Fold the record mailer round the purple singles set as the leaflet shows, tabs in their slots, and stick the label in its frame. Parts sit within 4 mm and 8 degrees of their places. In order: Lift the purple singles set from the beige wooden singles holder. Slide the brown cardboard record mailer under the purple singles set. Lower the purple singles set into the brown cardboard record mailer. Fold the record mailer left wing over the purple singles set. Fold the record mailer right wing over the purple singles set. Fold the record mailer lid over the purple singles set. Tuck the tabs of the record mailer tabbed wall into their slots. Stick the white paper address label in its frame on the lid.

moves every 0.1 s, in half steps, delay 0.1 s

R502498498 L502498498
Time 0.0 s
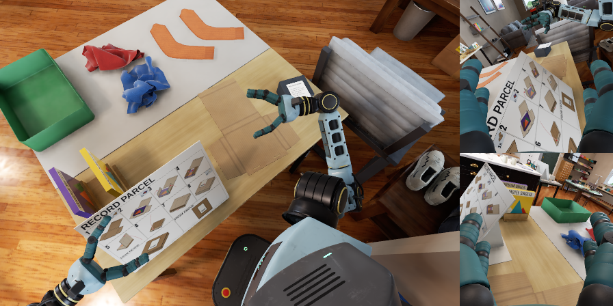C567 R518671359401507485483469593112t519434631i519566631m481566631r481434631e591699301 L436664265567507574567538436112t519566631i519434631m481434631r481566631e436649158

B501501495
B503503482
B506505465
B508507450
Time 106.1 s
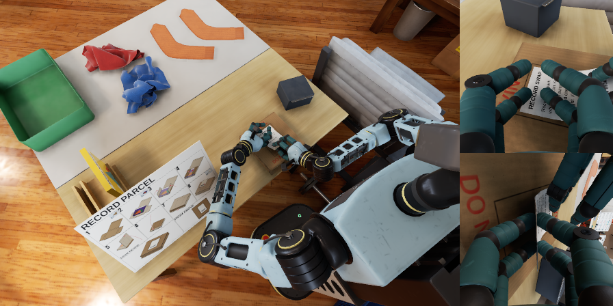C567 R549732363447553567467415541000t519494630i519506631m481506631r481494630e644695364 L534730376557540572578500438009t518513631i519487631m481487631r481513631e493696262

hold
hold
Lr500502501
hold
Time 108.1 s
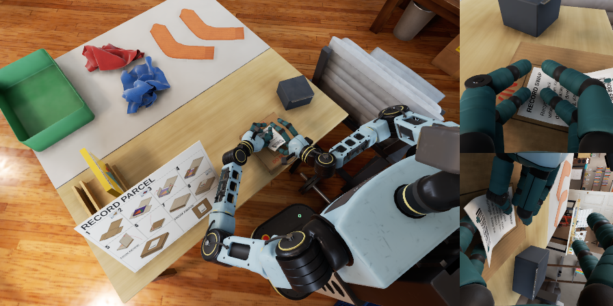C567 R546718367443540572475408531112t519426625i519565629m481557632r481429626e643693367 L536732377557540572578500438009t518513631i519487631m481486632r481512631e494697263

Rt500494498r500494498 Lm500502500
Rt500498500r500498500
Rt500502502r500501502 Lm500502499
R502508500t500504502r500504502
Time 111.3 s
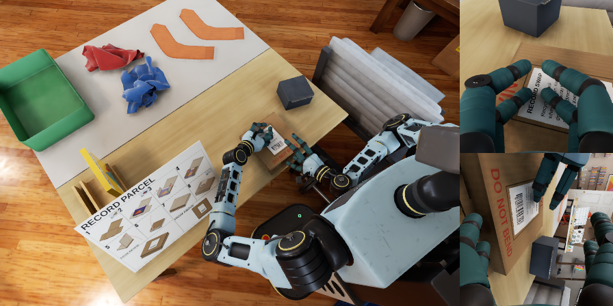C567 R559725352442537573477407529112t518434631i519566631m481566631r481434631e649697360 L536732377557540572579500438009t518513631i519487631m481487631r481513631e494697263

hold
hold
Lm500498501
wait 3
Lm500497501
R498502502
hold
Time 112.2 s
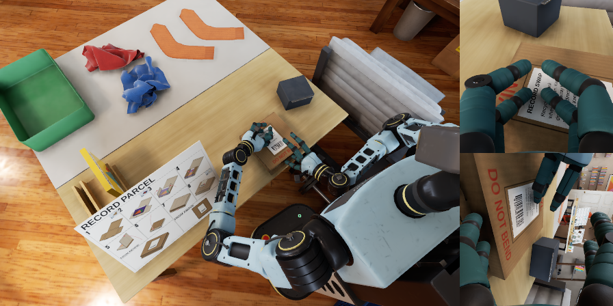C567 R558725353442537573477407529112t518434631i519566631m481566631r481434631e649697361 L536732377557540572578500438009t518513631i519487631m481487631r481513631e494697263

hold
hold
L504514497498502502500r500501500
L511512492497514505500
L520512485495524505500
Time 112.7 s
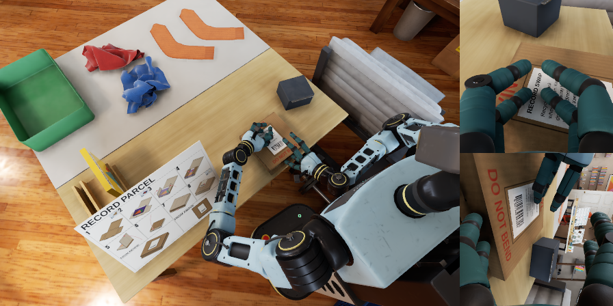C567 R557726353442537573477407529112t518434631i519566631m481566631r481434631e649697361 L536732377557540572578500438009t518513631i519487631m481487631r481513631e494697263

L529512476495528505500r500502501
L536512469494526503500
L541512462494522503500m500506499r500503501
L543512460492520503500m500510498
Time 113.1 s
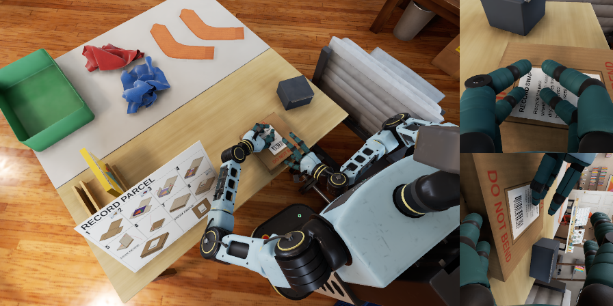C567 R557726354442537573477407529112t518434631i519566631m481566631r481434631e649697361 L538731374564542564570502429010t518513631i519487631m481477633r481512631e494696264

L543512458492518503500m500514497
L541512458492518501500m500516496
L538512456492516501500m500517496r500504502
L537512459492516501500m500516496r500505502
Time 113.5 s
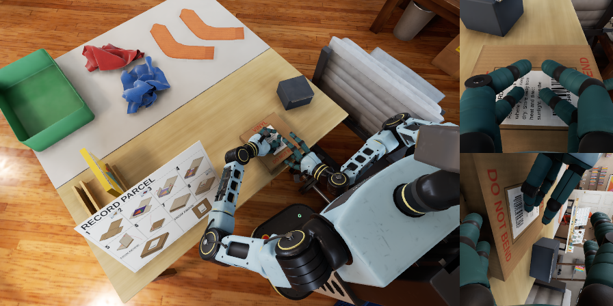C567 R557726354442537573477407529112t518434631i519566631m481566631r481434631e649697361 L545731369569545557563503422010t518513631i519487631m481479633r481511630e493696263

L528512468m500516496r500505502
L517512479494508501500m500514496r500506502
Lm500511496r500507502
Lm500507497r500509503
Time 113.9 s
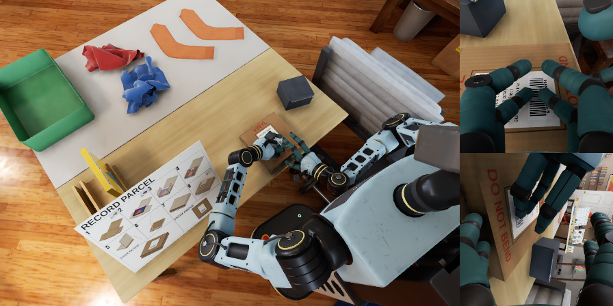C567 R557726354442537573477407529112t518434631i519566631m481566631r481434631e649697361 L549732364572546552557502418010t518513631i519487631m481491630r481509630e493696262

Lm500503499r500511504
Lm500501499r500512504
Lm500499500r500513504
Lm500498500r500514505
R505490495 L497494490498498500500t500511500i500489500m500484501r500528503
R512474488 L484466486496496501500t500523500i500477500m500468501r500545500
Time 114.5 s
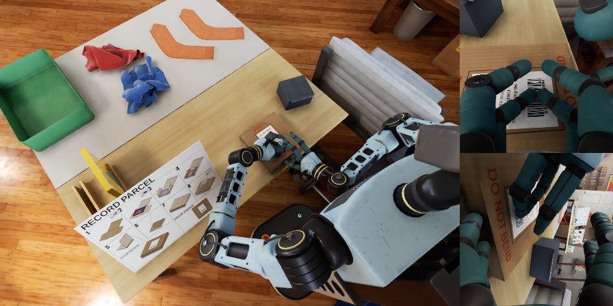C567 R557726354442537573477407529112t518434631i519566631m481566631r481434631e649697361 L549732364573546551557501418010t518513631i519487631m481494629r481508629e493696262

R518458500500498500500e514482516 L461440477494488503500t500528500i500471500m500463501r500554496
R520446528498494498500 L433422465493476507500m500474501r500529497
R523446565495486497500 L413422452491464509500m500487500r500503499
R530456597493478493500 L402424445491458509500r500489502e441416411
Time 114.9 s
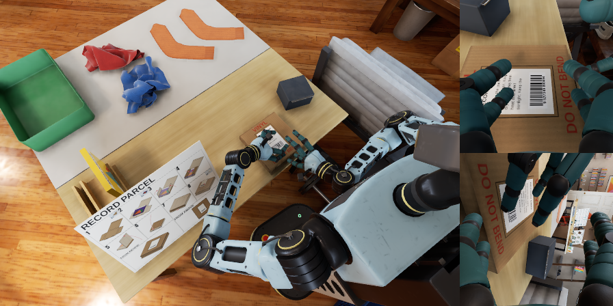C567 R560720354441538571476407529112t518434631i519566631m481566631r481434631e651695363 L543724360568549554562500421061t518539631i519462632m481461631r481555629e487691257

R538466618493470491500 L399424441491456509500m500499500r500488502
R546470627490464487500 L399424441489456510500
R552472630488460486500 L418438451491462507500
R554472630488458484500 L449460469495476505500
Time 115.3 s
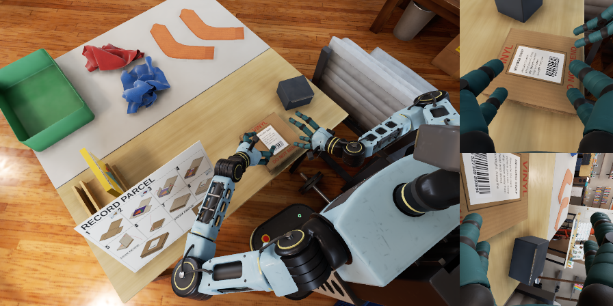C567 R565714372433544560466410529112t518434631i519566631m481566631r481434631e669675371 L526712352550556566579500439069t518543631i519457631m481457631r481545631e478676242

R547472609488466489500
R530476571493478495500
hold
hold
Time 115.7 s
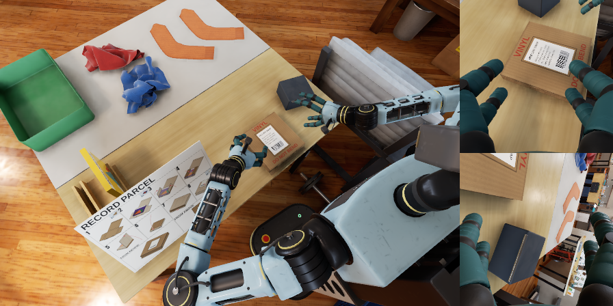C567 R572711389427553543454415527112t518434631i519566631m481566631r481434631e684655367 L520707348542559569585500448069t518543631i519457631m481457631r481544631e476669236

hold
hold
hold
hold
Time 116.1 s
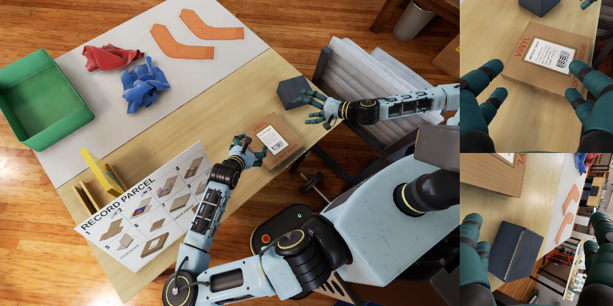C567 R572710391426553541454415526112t518434631i519566631m481566631r481434631e685654367 L519707348542559569585500448069t518543631i519457631m481457631r481544631e476669236

hold
hold
hold
hold
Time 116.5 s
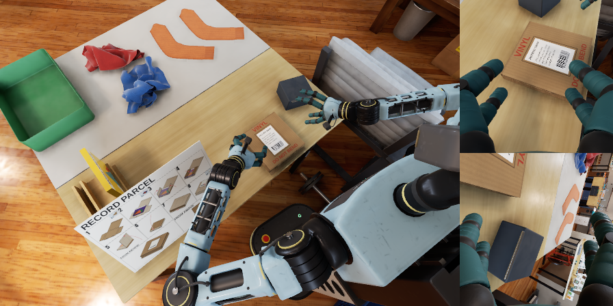C567 R572710391426553541454415526112t518434631i519566631m481566631r481434631e685654367 L519707348542559569585500448069t518543631i519457631m481457631r481544631e476669236

hold
